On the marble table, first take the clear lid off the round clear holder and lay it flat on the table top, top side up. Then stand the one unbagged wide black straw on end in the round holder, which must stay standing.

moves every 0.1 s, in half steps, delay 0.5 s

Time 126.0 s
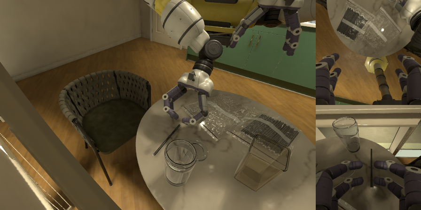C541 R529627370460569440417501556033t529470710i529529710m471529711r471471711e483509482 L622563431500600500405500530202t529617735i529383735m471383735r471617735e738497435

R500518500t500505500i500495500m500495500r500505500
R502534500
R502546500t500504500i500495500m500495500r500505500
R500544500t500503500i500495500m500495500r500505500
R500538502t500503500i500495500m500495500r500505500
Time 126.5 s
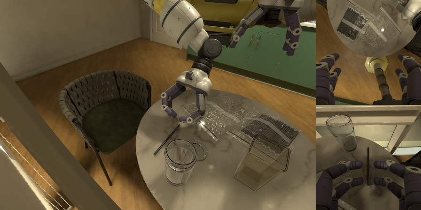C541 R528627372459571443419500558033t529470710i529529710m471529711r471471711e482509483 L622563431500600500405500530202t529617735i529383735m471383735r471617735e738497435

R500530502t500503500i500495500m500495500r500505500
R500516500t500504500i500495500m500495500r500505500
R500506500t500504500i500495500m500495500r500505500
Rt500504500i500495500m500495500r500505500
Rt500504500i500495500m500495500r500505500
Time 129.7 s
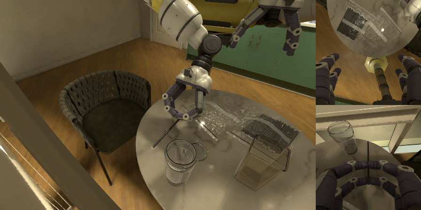C541 R527620369463572442423512563000t529487710i529510710m471513711r471487711e475507486 L622563431500600500405500530202t529617735i529383735m471383735r471617735e738496435

R480398445490522449500e460508523
R478396443490526445500e465510519
R478402445494528442500
R478412449496528440500
R480422451498530438500
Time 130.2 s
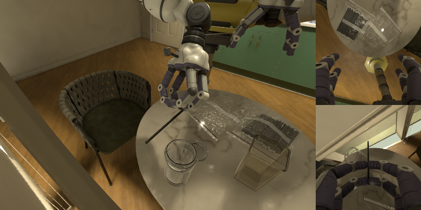C541 R523594355483577439451547573000t529487710i529510710m471513711r471487711e461506495 L622563431500600500405500530202t529617735i529383735m471383735r471617735e738497435

R481438457502530438500
R483452463506528439500
R486468469508528441500
R488484475510528441500
R491496481514528441500
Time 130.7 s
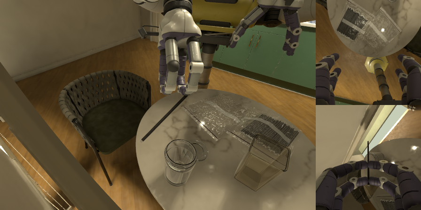C541 R519569341507578438500562578000t529487710i529510710m471513711r471487711e455511496 L622563431500600500405500530202t529617735i529383735m471383735r471617735e738496435

R491502483518526441500
R491504485520524442500
R493504486517520453500
R495502490514514465500
R500502494509508481500
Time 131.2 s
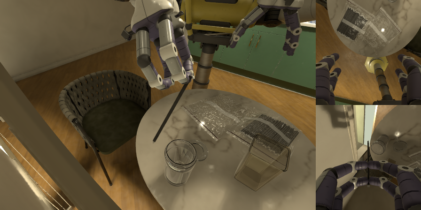C541 R517559334530574440547544577000t529487710i529510710m471513711r471487711e454519494 L622563431500600500405500530202t529617735i529383735m471383735r471617735e738496435

hold
R502500500
hold
hold
R500500500500500500500
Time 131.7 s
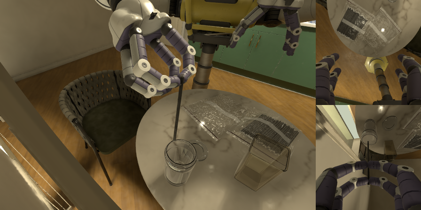C541 R515558330552565444573500568000t529487710i529510710m471513711r471487711e455530491 L622563431500600500405500530202t529617735i529383735m471383735r471617735e738496435

hold
hold
hold
R502524500
R502548500
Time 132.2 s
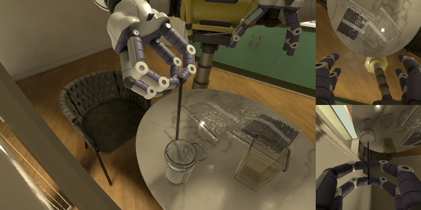C541 R515559330551565444574500568000t529487710i529510710m471513711r471487711e455530491 L622563431500600500405500530202t529617735i529383735m471383735r471617735e738497435

R502576500
R500586500
R502592502
R502592502
R502590502e486542507
R500584500e492536503
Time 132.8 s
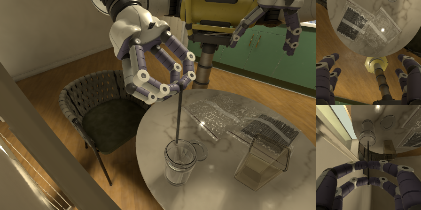C541 R516567330551565444574500568000t529487710i529510710m471513711r471487711e453534491 L622563431500600500405500530202t529617735i529383735m471383735r471617735e738497435

R500568500
R502554502
R500540502
R500528500
R500516500t500496500i500504500m500502499r500498499
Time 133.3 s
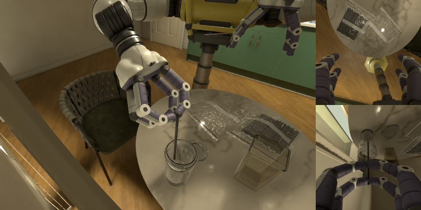C541 R516591330551565444574500568000t529487710i529510710m471513711r471487711e450545493 L622563431500600500405500530202t529617735i529383735m471383735r471617735e738496435

R502508500t500488501i500514501m500511500r500489500
Rt500483503i500519500m500517500r500483500
Rt500488500i500516500
Rt500494500m500508500r500492500
Rt500498499
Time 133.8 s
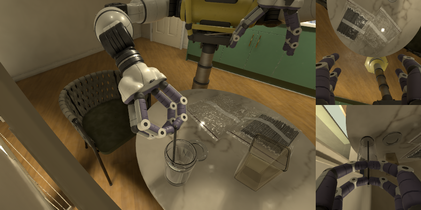C541 R516601330552565444574500568000t529486710i529510710m471513710r471487710e449551493 L622563431500600500405500530202t529617735i529383735m471383735r471617735e738496435

hold
Rt500500499
hold
hold
hold
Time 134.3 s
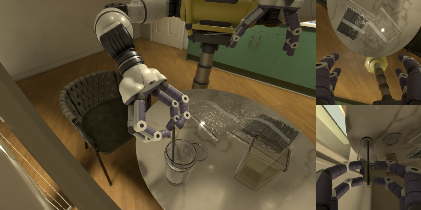C541 R517601330551565444574500568036t529469711i529530710m471530710r471470711e449551493 L622563431500600500405500530202t529617735i529383735m471383735r471617735e738496435

R487496513
R474490528
R461482541
R457476545t500494500i500506500m500506500r500494500
R452464552t500492509i500513514m500513514r500487514
R448452558t500489514
R444440560t500494511
R446442558t500495506
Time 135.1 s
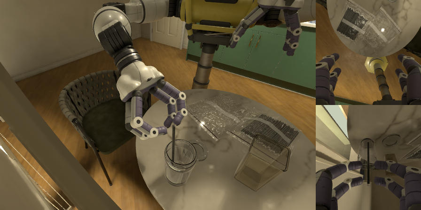C541 R512599335551565443574501567036t529469710i529530710m471531710r471469711e443549498 L622563431500600500405500530202t529617735i529383735m471383735r471617735e738497435

R455452547
R469464536
R483482519t500500498
hold
hold
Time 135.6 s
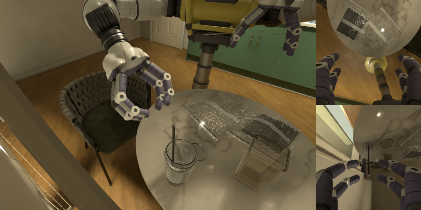C541 R499587349550564443574501567062t529457725i529544724m471544724r471456724e429544512 L622563431500600500405500530202t529617735i529383735m471383735r471617735e739497435

hold
R502498500
hold
hold
R500500500
